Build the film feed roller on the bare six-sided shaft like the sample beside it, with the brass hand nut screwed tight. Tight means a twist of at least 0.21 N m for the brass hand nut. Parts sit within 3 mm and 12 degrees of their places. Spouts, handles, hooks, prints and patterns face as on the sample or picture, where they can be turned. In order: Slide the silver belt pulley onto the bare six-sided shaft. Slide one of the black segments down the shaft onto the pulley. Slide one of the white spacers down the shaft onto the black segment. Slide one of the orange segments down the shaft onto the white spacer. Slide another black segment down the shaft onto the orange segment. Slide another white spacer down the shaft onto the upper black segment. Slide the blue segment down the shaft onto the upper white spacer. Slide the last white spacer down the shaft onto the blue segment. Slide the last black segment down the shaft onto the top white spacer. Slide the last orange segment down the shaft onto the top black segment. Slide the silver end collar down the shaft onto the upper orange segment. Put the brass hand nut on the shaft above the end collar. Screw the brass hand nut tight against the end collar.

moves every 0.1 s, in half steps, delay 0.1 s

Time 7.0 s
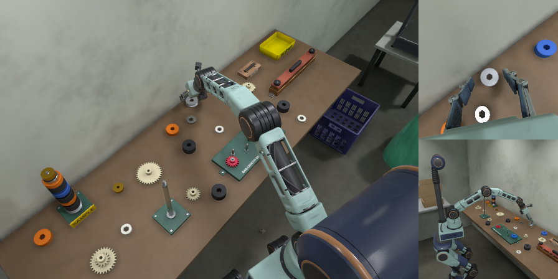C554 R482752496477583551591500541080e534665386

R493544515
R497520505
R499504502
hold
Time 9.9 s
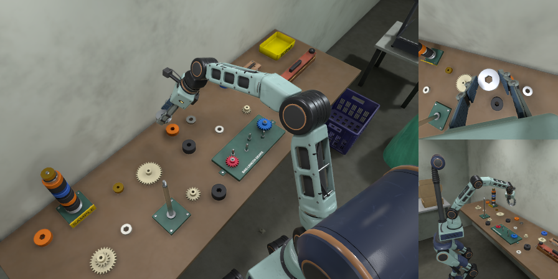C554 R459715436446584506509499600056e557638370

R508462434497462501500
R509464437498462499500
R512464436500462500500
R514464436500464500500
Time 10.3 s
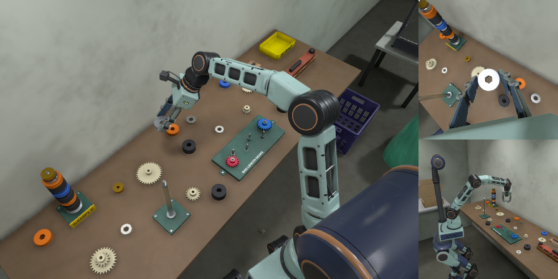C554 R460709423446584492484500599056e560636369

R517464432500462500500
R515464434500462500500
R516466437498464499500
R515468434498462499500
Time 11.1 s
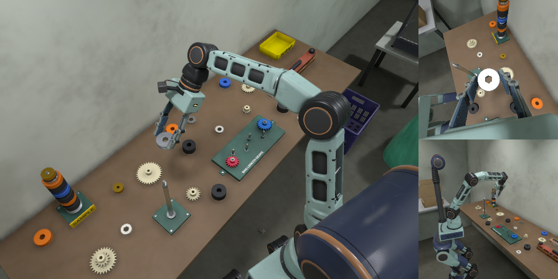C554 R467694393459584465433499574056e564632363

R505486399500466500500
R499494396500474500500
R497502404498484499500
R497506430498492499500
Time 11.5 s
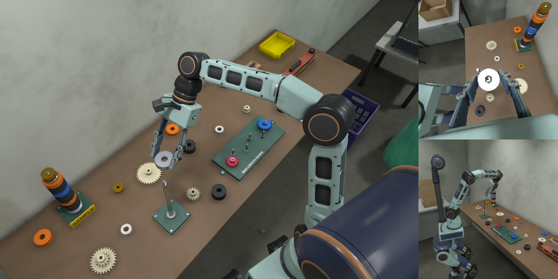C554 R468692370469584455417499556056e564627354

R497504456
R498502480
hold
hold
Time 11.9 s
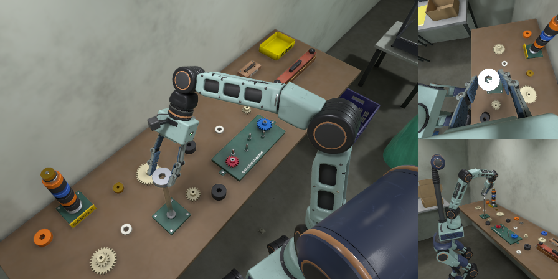C554 R467693361471584454416500554056e564626350

hold
R500510500
R503522499502498501500
R502530501
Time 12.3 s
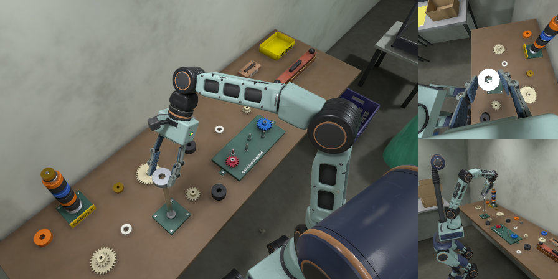C554 R467694361471584454416500554056e564626351

R502534501
R500534500
R500530500
R500530500e500506514
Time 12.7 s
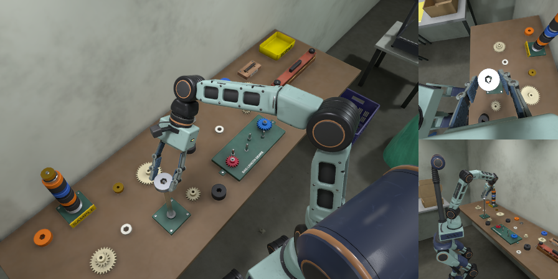C554 R468701361471584454415499553056e564626352

R500536500e501508517
R500556500
R500574500
R500588500
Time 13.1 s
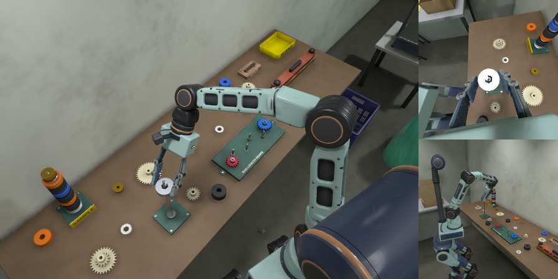C554 R468710362471584454415499553056e564628356

R498592499501500498500
R498596499
R500594500
R500594500
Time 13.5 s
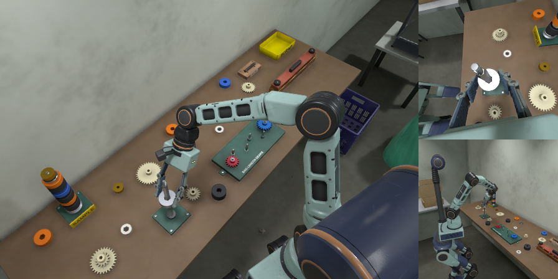C554 R468730362471584454415500553056e561633365

R500592500
R500580500
R500560500
R501540498
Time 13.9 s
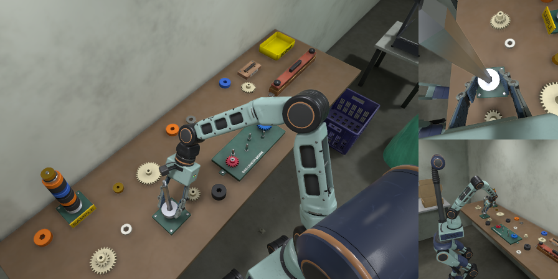C554 R468750362471584454415500553056e557641374

R501524498500500500521
R501510498500500500500
hold
hold
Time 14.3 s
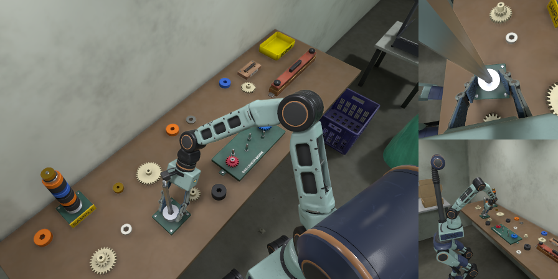C554 R468756362471584454415499553063e555644377

hold
hold
hold
hold
R506494513
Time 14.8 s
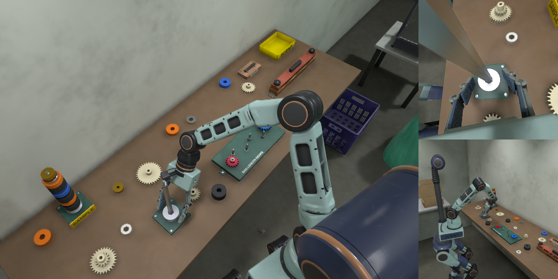C554 R468756362471584454415499553077e555644377

R516486527
R533474545
R548462556500502500500
R560450554500504500500
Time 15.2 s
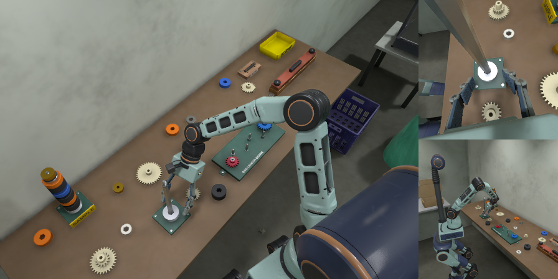C554 R473752369471584455415499553077e559642377

R570444546500506500500
R577446535498508499500
R586454533498510499500
R590478533498510499500
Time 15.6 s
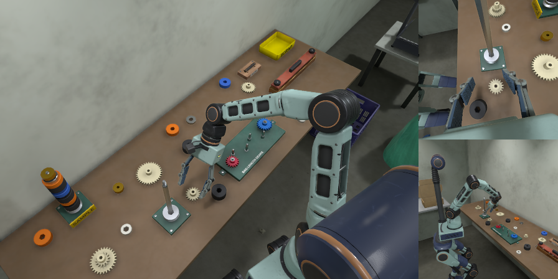C554 R489740378468584457419499558077e571635370

R591506531498510499500
R582530531498508499500
R574544525500506500500
R549544516
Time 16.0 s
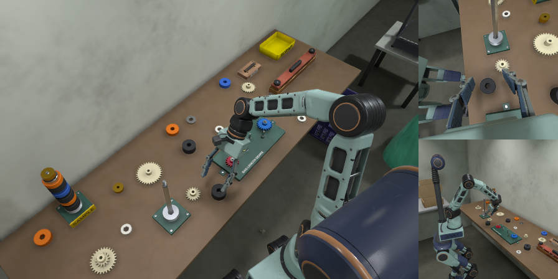C554 R508742385465584459423499564077e581632364

R525532509
R508518503499500497500
hold
hold
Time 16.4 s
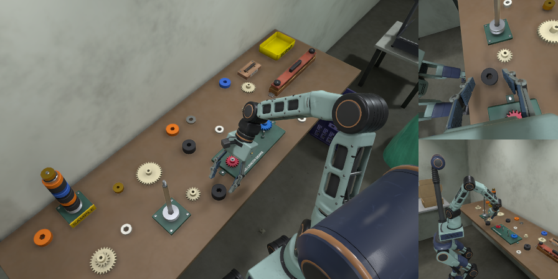C554 R513748387465584458424500565077e585635367

hold
R497512498
R494526494
R490546489
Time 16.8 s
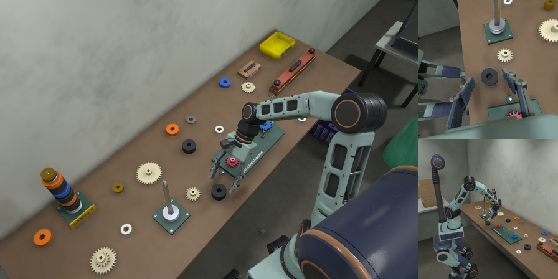C554 R513750386465584458423500564077e585635368

R487558487501502498466
R490544489
R494520494
hold
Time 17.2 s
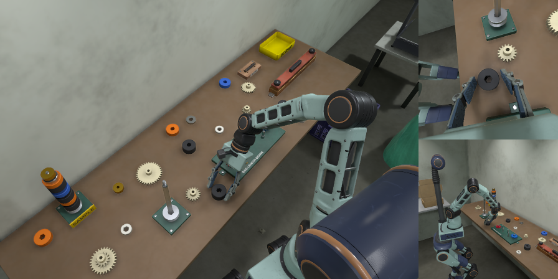C554 R510760384465584459424500565063e583639374

hold
hold
hold
hold
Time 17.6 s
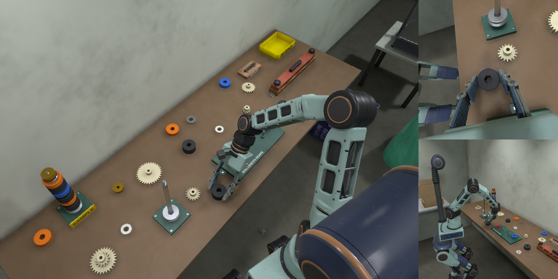C554 R510760384465584459424500565055e583640374

R500498500
R500484500
R497464498
R487436494499496502500
R477412488499492502500
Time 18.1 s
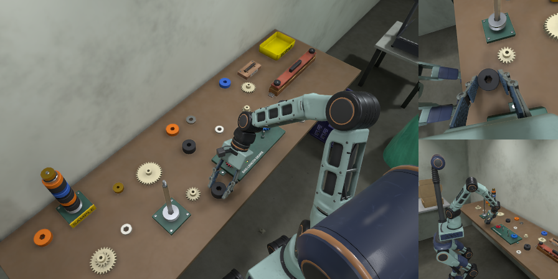C554 R510755384465584459424500565054e583637371

R467402481500484500500
R458402476500476500500
R454404476497472501500
R454404476497470501500
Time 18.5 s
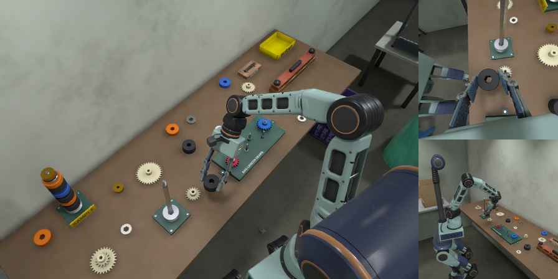C554 R502733380472585455416500554054e579630361

R454402476499468502500
R454404476499468502500
R454402476499468502500
R452406475497468501500
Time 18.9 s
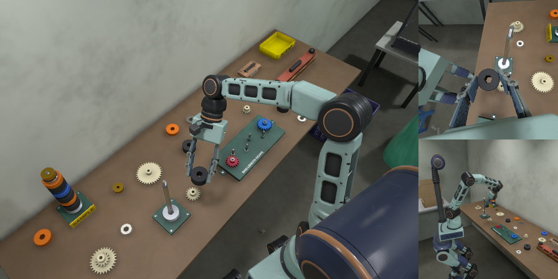C554 R492712374483585450405500532054e573629360

R447410471497470501500
R439420469499470502500
R429446462499476502500
R421472460497484501500
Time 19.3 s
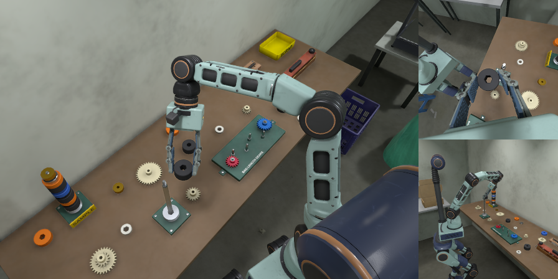C554 R480693368495585447400500509054e563633364

R436494467498492499500
R459502479
R483502489
R495500497
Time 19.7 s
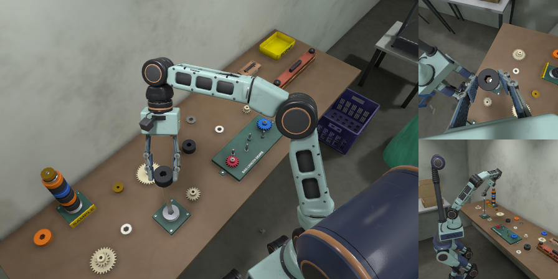C554 R467691361499584446400501504054e550638368

hold
hold
R501510503502500501500
R501520503
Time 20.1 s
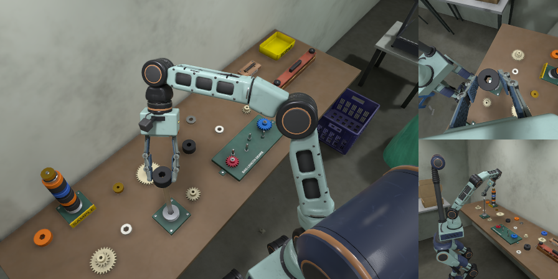C554 R467692361498584446400500504054e550638368

R501528503
R500534500
R500534500
R500530500
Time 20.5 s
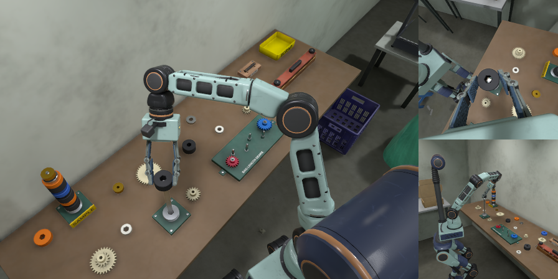C554 R467699361498584446400500504054e551638369

R500528500
R502532501
R500546500
R500566500
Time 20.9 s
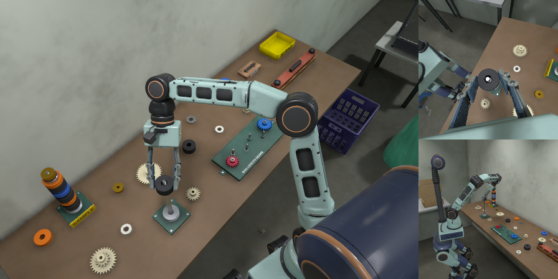C554 R467706362498584447400500504054e551639370

R500580500
R500588500
R500590500
R500590500
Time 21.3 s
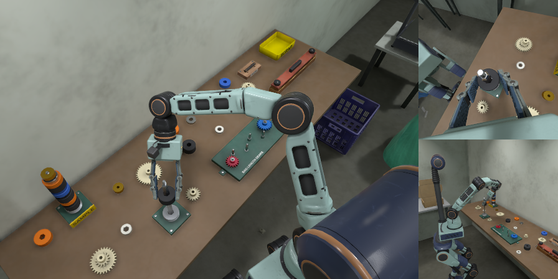C554 R467724362498584446400500504054e550643375

R500588500
R500586500
R500570500
R502554501
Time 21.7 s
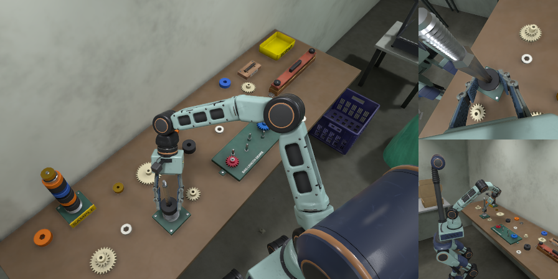C554 R467743362498584446400500504054e547650380

R500534500
R500520500500500500523
hold
hold
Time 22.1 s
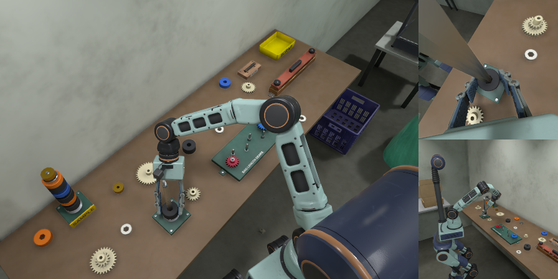C554 R467750362498584446400500504063e546653383

hold
hold
hold
R501494517
R499488535
